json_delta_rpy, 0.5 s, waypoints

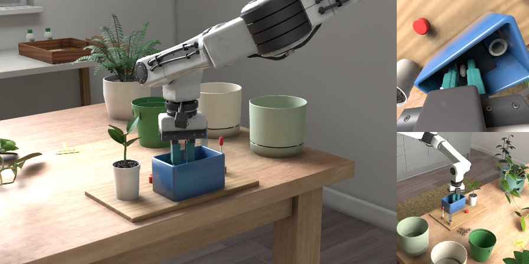R 735 245 63, -1 1 -100, -56 -83 0, 18. Camera -249 1175 532, 68 -68 -27, -71 -71 -1

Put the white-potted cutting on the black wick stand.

{"arm": {"position": {"x": -0.1, "y": 0.3, "z": 13.6}, "rotation": {"roll": -0.2, "pitch": -0.2, "yaw": 0.0}, "grip": 0.30}}
